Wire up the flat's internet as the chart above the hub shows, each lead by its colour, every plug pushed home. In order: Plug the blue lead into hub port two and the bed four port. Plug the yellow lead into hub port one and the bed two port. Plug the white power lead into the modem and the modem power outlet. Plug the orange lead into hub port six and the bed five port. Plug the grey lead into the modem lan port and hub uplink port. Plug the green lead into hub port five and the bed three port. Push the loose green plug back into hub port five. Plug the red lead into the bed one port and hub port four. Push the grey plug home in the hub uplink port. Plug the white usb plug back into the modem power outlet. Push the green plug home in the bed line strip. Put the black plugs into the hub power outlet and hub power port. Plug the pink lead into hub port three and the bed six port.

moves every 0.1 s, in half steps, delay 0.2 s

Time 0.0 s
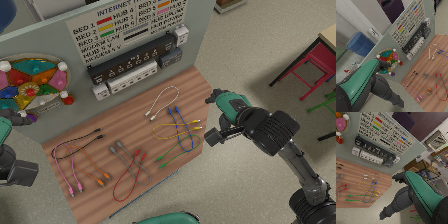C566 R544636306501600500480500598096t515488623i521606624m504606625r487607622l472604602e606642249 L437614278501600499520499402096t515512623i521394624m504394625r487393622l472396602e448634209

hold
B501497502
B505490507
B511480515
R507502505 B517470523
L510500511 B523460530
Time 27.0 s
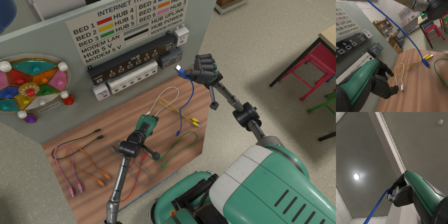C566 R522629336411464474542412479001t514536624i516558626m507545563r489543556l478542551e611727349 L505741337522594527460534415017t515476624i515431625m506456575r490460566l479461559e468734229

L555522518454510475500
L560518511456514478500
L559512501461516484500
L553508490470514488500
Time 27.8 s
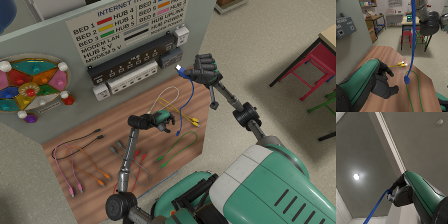C566 R522629337411464474542412479001t514536624i516558626m507545563r489543556l478542551e611727349 L527748337547584473451499413017t515476624i515431625m506456575r490460566l479461559e476735252

L500500500
hold
hold
L508500487498500502500
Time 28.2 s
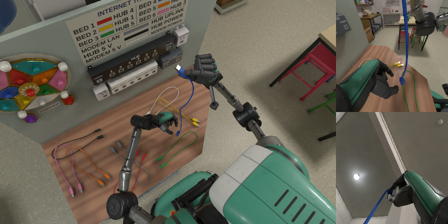C566 R522629337411464474542412479001t514536624i516558626m507545563r489543556l478542551e611727349 L528748336547584472450499413017t515476624i515431625m506456575r490460566l479461559e476735252

L515500476497500505500
L518500475497500505500
L519498481499500504500t501497500i500502500
L513498490t501494500i500504500
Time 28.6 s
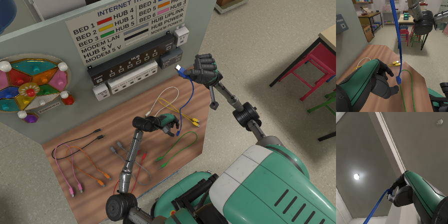C566 R522629336411464474542412479001t514536624i516558626m507545563r489543556l478542551e611727349 L530749332545584470450496413017t515476624i515431625m506456575r490460566l479461559e475735250

Lt500494500i500505500
L500500500t500495500i500505500
Lt500496500i500505500
Lt500496500i500505500
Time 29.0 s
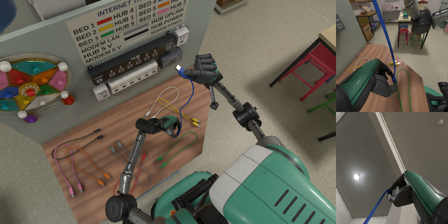C566 R522629337411464474542412479001t514536624i516558626m507545563r489543556l478542551e611727349 L532749331544585470450496413009t515470624i515436625m506456575r490460566l479461559e475735250

Lt500496500i501505500
Lt500499500i500501500
Lt501489496i502511496m500500498r500499498l500500499
Lt502478491i503521491m500500497r500500497l500500497
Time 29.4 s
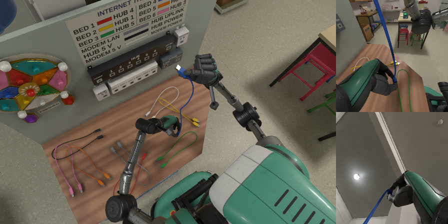C566 R522629336411464474542412479001t514536624i516558626m507545563r489543556l478542551e611727349 L532749331544585470450496413005t515467625i516439626m506456575r490460566l479461559e475735250

Lt503471487i505528487m500500497l501500497
Lm500500497r500500497
Lm500500497r500500497l501499498
Lm500500497l501499498
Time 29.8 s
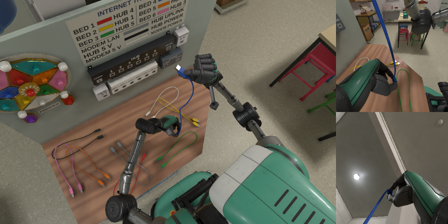C566 R522629336411464474542412479001t514536624i516558626m507545563r489543556l478542551e611727349 L532749331544585470450496413002t515465624i516441625m506456571r490460563l479461556e475735250

Lm500500497r500500497l500500498
Lm500500497l500500498
hold
R502504500 L498496498i505528487m500500497r500499497l500499498
R505526503498504498500 L489476496507502507500
R507554509493510495500 L478454491517506518500
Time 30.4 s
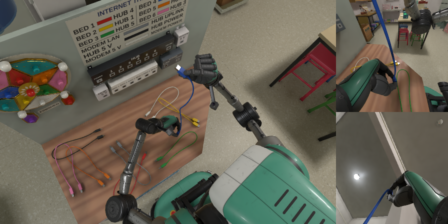C566 R522629336411464474542412479001t514536624i516558626m507545563r489543556l478542551e611727349 L532749331544585470450496413002t515465624i516440625m507456567r490460559l479460553e475735250

R506582513489514492500 L467432493526508526500m500499498r500499499l500499499
R502602516488518488500 L457420496533510533500
R493614519488520486500t503518493i503483493 L450414504536512537500
R487616524486520488500t504521492i504480492 L447416510538514539500t504473488m500500499r499499499
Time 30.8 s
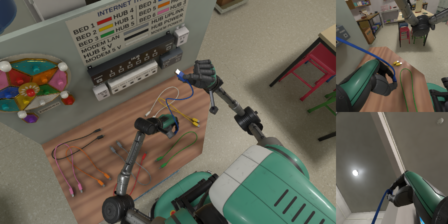C566 R523642339407467483536409481001t514536624i516558626m507545563r489543556l478542551e619739343 L526738330531593481447500415002t515465624i516440625m507455564r490459557l478459552e471728249

R482616527486520488500t504524490i504477490 L446418518538514537500
R478614526486520486500t504522492i503479491 L445420522538512537500e482452501
R472612529486520486500t505523491i500477489 L443424527538512539500
R469610533486520486500t506515495i501484494m500500499 L444428529538512539500
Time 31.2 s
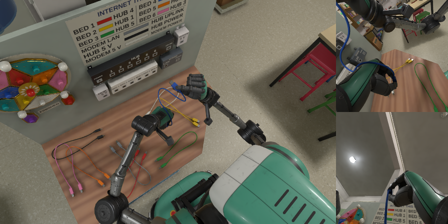C566 R521667345403475500525404486000t513537624i520557626m507545563r489543556l478542551e626752330 L513721334504600506438507422002t515465624i516440625m507455563r490458556l478458551e467718250

R465610536486520486500t505515495i502486495 L442432533538512539500
R463608538486520486500 L439434538538512539500
R458604543486520486500 L438438542538512539500
R455600547486520486500t504516494i503484494m500500501 L438444548540512538500
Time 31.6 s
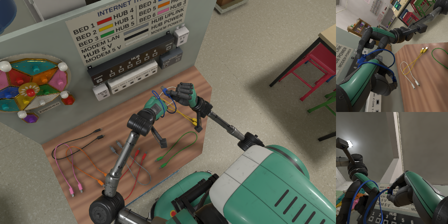C566 R514691352402485516514401493000t514536624i516558626m507545562r489543556l478542551e625760318 L500706342478591534429509430002t515465624i516440625m507455563r490458556l478458551e465712250

R451594554486520486500t503515495i503485495 L439452552540512538500
R448586558486520486500t503518494i503482493 L440458556538512537500
R446566561488518488500t502521492i503479491 L444466557535512533500
R450546558490516489500t503523491i504476490 L451476554531510530500
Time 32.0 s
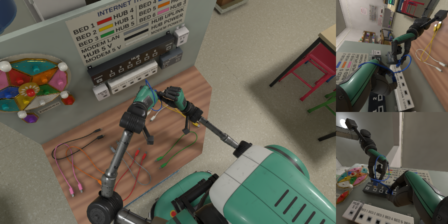C566 R504712363405497531504400502000t516536624i517558626m507545563r489543556l478542551e617764311 L486694353460570559421506439002t515465624i516440625m507455563r490458556l478458551e464710249

R459526553493510491500t503526489i505474488 L459488549521506521500
R470512543495506495500t504529487i506471486 L468494541512504510500
R485502524t504530486i506470485 L484496527
R497500509t503527488i505473487 L495498509502500502500
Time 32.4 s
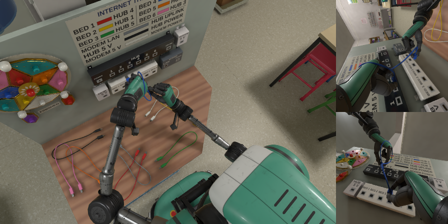C566 R495721375408506540498400509000t516536624i516558626m507545563r489543556l478542551e607761313 L476689364453550573417502445002t515465624i516440625m507455563r490458556l478458551e465711252

Rt502518493i504481492m500500499
Rt501514495i502485494
hold
hold
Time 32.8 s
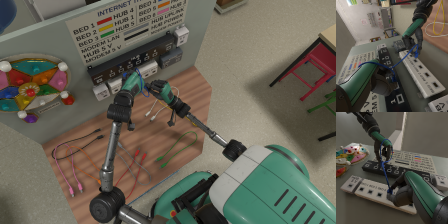C566 R494722377409506540497400509000t515537624i519558626m507545562r489543556l478542551e607761313 L475689367453548574416502445002t515465624i516440625m507455563r490458556l478458551e466711253

Rm500500501
hold
L496500503498502502500
L493500505
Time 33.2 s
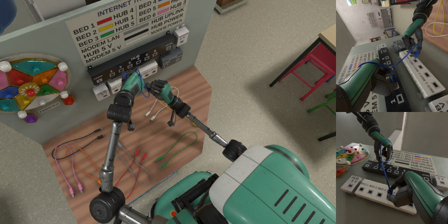C566 R494722377409506540497400509000t515536624i516558626m507545563r489543556l478542551e607761313 L475689367453548574416502445002t515465624i516440625m507455563r490458556l478458551e466711253

L493500507498504502500
L493500507498502502500
L493500509
L495500509
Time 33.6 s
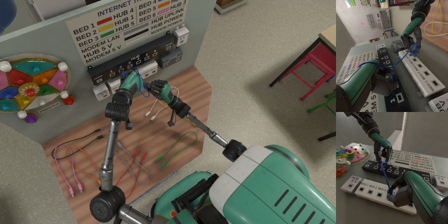C566 R494722377409506540497400509000t515536624i516558626m507545563r489543556l478542551e607761313 L473689368453548574415500447002t515465624i516440625m507455563r490458556l478458551e466710254

L493500509
L493500509
L493500509
R498500500
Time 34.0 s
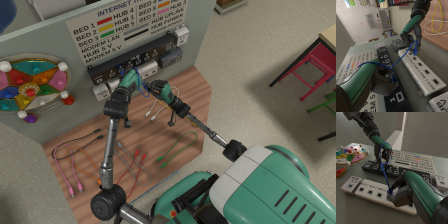C566 R494722377409506540497400509000t515536624i516558626m507545563r489543556l478542551e607761313 L472689370453548574415499447002t516465624i516440625m507455563r490458556l478458551e467710255

hold
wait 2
L495500507t503467485i506533483r500499500
L492500511t505460478i508540476
L488500514t505459477i508541475
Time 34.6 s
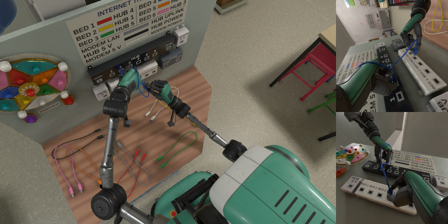C566 R493722377409506540497400509000t515536624i516558626m507545563r489543556l478542551e606761313 L472689370453548574415499447002t516465624i516440625m507455563r490458556l478458551e467709256

L488500514t505459476i509541474
L488500514t505459476
L484500517
hold
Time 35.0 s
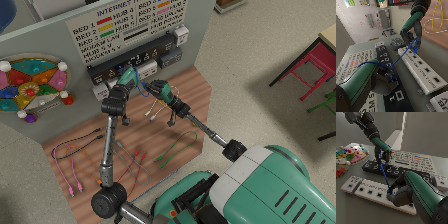C566 R494721377409506540497400509000t515536624i516558626m507545563r489543556l478542551e606761313 L471689371454548574415499447001t517464623i516440625m507455563r490457556l478458551e467709257

L486502516
hold
hold
hold
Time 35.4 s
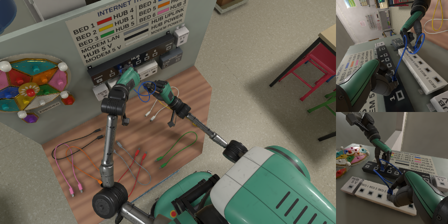C566 R494721377409506540497400509000t515536624i516558626m507545563r489543556l478542551e606761313 L470689371454549574415499448001t517463623i516440625m507455563r490457556l478458551e467709257

hold
hold
hold
L486502516
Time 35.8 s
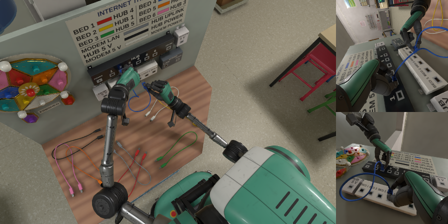C566 R494721377409506540497400509000t515536624i516558626m507545563r489543556l478542551e606761313 L470689371454549574415499448001t518463623i516440625m507455563r490457556l478458551e467709257

hold
hold
hold
hold
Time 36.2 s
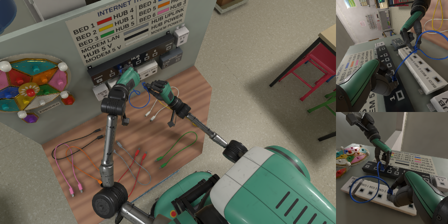C566 R494721377409506540497400509000t515536624i516558626m507545563r489543556l478542551e606761313 L470689371454549574415499448001t518463623i516440625m507455563r490457556l478458551e467709257

hold
hold
hold
hold
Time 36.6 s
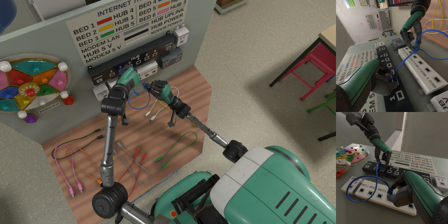C566 R494721377409506540497400509000t515536624i516558626m507545563r489543556l478542551e606761313 L470689371454549574415499448001t518463623i516440625m507455563r490457556l478458551e467709257

L491502509
L496502503t502468484i506533483
L496502503t501489496i502512496
L496502503t501500500i500499500
Lt501501500
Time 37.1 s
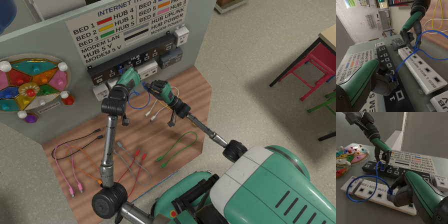C566 R494722377409506540497400509000t515536624i516558626m507545563r489543556l478542551e606761313 L471689371454548574415499447002t517464623i516440625m507455563r490457556l478458551e467709256

L496502503500500500500t500501500i499499500
Lt500502500i500499500
Lt500503500i500498500
L500498500
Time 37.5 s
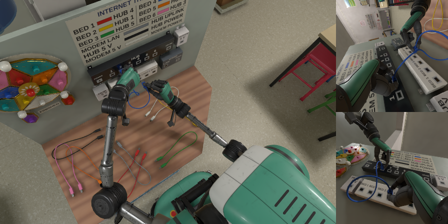C566 R493722377409506540497400509000t515536624i516558626m507545563r489543556l478542551e606761313 L470689371453548574415499447005t518466624i516437626m507455563r490457556l478458551e467709256

L501496496i500498499
L503488481506494499500i500499500
L503480465512488500500t499502500i500501500m500501505r500501504l500500502
L488476461524478500500r500502504
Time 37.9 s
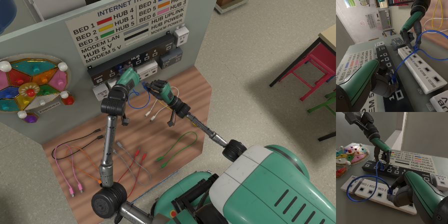C566 R493722377409506540497400509000t515536624i516558626m507545563r489543556l478542551e606761313 L470689371453548574415500447009t517469624i516435625m507455563r490457556l478458551e467710255

L469478466533470501500t499506500i500500499m500501505r500501504l501502504
L459480468539466504500t499506501i500497500m500500505r500501505l500501503
L456478464544466510500i499496500m500500505r500501505l501502505
L457478456545470515500t499502500m500500505r500501503
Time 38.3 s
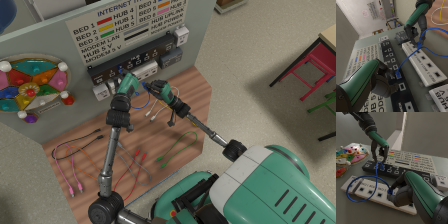C566 R493722377409506540497400509000t515536624i516558626m507545563r489543556l478542551e606761313 L466684364440534572426510434012t517472624i516434625m507456568r490459561l478459554e464716245

L460478447544472522500m500500502r500500502l501501503
L463478441545478528500t499500500m499500502
L466478438542482534500r500500501
L474482435539488541500
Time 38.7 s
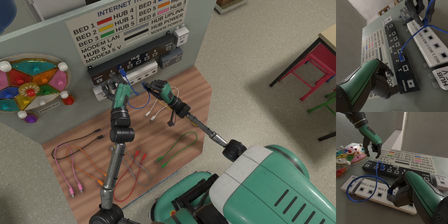C566 R493722377409506540497400509000t515536624i516558626m507545563r489543556l478542551e606761313 L457678354423503564438525425017t516475624i515431625m507457573r490460565l479461559e466728235

L482484434533494546500
L490490435528500548500
L497496438522506551500
L506504445514512553500
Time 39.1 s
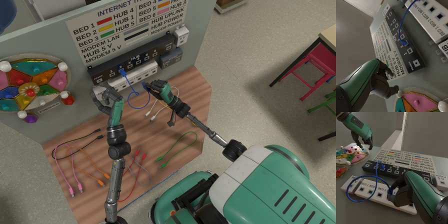C566 R493722377409506540497400509000t515536624i516558626m507545563r489543556l478542551e606761313 L452672340425465556435526429017t515476624i515431625m506457574r490460566l479461559e471739222

L511510452506518554500
L514518455498522551500
L514524459491526550500
L515528463487528546500
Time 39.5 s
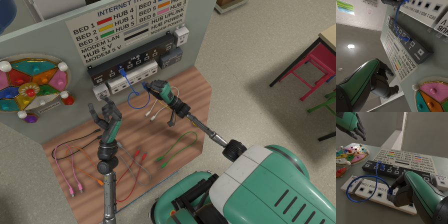C566 R493722377409506540497400509000t515536624i516558626m507545563r489543556l478542551e606761313 L456673329451437560421504439017t515476624i515431625m506457574r490460566l479461559e472738208

L515532467483528545500
L514536470478528542500
L512540470473528538500
L508538473473526534500
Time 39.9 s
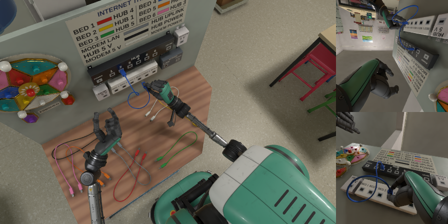C566 R493722377409506540497400509000t515536624i516558626m507545563r489543556l478542551e606761313 L461679322486434574415470457017t515475624i515431625m506457574r490460566l479461559e468725197

L505536477474522528500
L501528480479516521500
L502520484484512517500
L500510490491506509500
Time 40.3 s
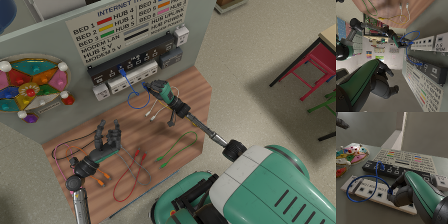C566 R493722377409506540497400509000t515536624i516558626m507545563r489543556l478542551e606761313 L464688317514449585419445481017t515475624i515431625m506457574r490460566l479461559e466713194

hold
hold
hold
R497502505505496505500
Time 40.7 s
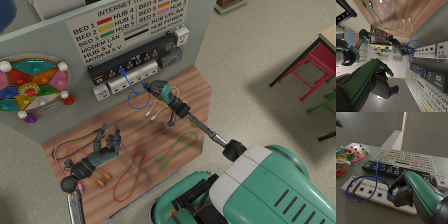C566 R493722377409506540497400509000t515536624i516558626m507545563r489543556l478542551e606761313 L465690316520455587421440487017t515475624i515431625m506457574r490460566l479461559e465711193

R495506509507492509500
R494506511510488511500
R493506509510490511500
R497502505505494507500
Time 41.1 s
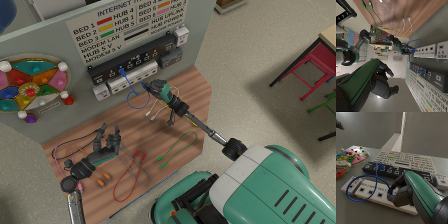C566 R492723379407500536502400505000t515536624i516558626m507545563r489543556l478542551e605759316 L464690316520455587421440487017t515475624i515431625m506457574r490460566l479461559e465711193

L500500500
hold
R500500500
hold
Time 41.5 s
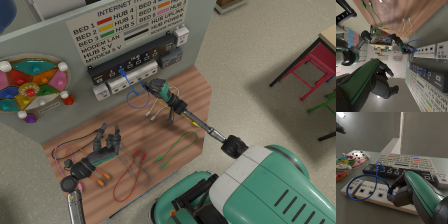C566 R492723379406496533505400502000t515536624i516558626m507545563r489543556l478542551e604758318 L464690316520455587421440487017t515475624i515431625m506457574r490460566l479461559e465711193

hold
R500500500502500500500
R500500502506498497500
R499500504509496495500
R497500509508496497500
R496500511
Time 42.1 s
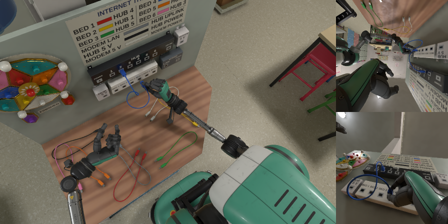C566 R492723379405496532504400500000t515536624i516558626m507545563r489543556l478542551e605757320 L464690316520455587421440487017t515475624i515431625m506457574r490460566l479461559e465711193

R493500509
R493498509
R493500509
R495500509
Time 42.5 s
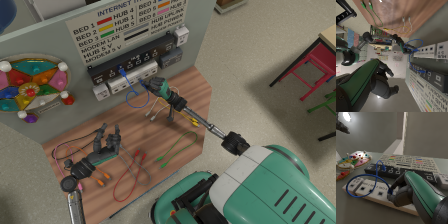C566 R490723381405496531503400497000t515536624i516558626m507545563r489543556l478542551e603755322 L464690316520455587421440487017t515475624i515431625m506457574r490460566l479461559e465711193

Rt502515495i503483494
Rt502518493i504480492
Rt502521492i504477491
Rt503524490i504474488
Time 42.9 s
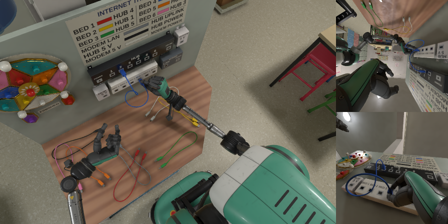C566 R490723382405496531503400497000t515536624i516558626m507545563r489543556l478542551e603754323 L465690316520455587421440487017t515475624i515431625m506457574r490460566l479461559e465711193

Rt502526488i503472486
Rt503531485i505467483
R497500505t506541476i509459473
R495502509t507542475i510458472
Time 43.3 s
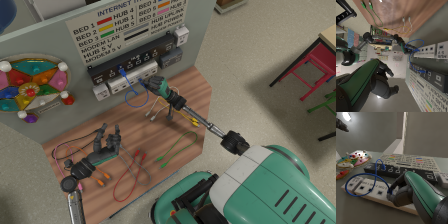C566 R490723382405496531503400498000t515537624i516557626m507545563r489543556l478542551e603754323 L464690316520455587421440487017t515475624i515431625m506457574r490460566l479461559e465711193

R496502511
R494502513
R494502513
R492504513500500498500
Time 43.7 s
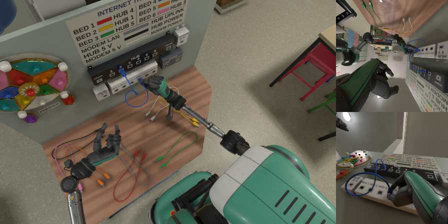C566 R489723383405496531503400497000t515538624i516558626m507545563r489543556l478542551e602753324 L465690315520455587421440487017t515475624i515431625m506457574r490460566l479461559e465711193

R492504515
R491504518t505540477i510456471
R491504518
R491504518t505540476
